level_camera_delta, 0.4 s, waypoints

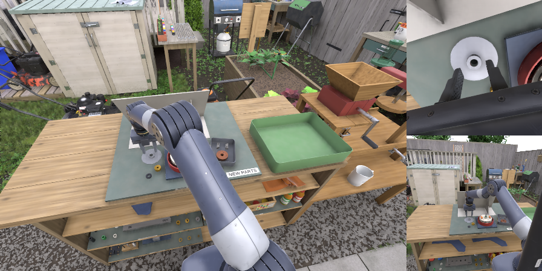R -249 630 549, 0 100 0, 98 0 21, 42. Base. Camera 690, 0 70 72, 100 0 0

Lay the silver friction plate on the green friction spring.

R500531500 B500500500
